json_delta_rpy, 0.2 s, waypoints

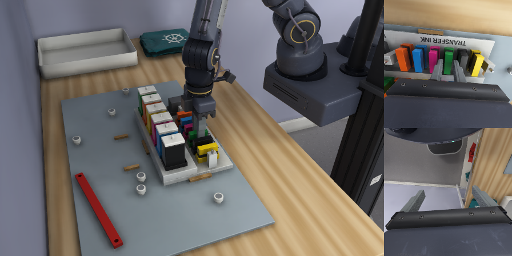R 307 26 382, 0 0 -100, 0 100 0, 110. L 10 552 69, 0 0 -100, -99 16 0, 23. Base. Camera -651 952 644, 70 -40 -59, -50 -87 0

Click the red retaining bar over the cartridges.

{"right": {"position": {"x": 0.1, "y": -0.9, "z": -0.2}, "rotation": {"roll": 0.1, "pitch": 0.0, "yaw": 0.0}}, "left": {"position": {"x": 0.0, "y": 0.0, "z": 60.0}, "rotation": {"roll": -0.4, "pitch": 0.2, "yaw": 0.7}}, "base": {"forward": 0.0, "left": 0.4, "turn_left": -0.1}}
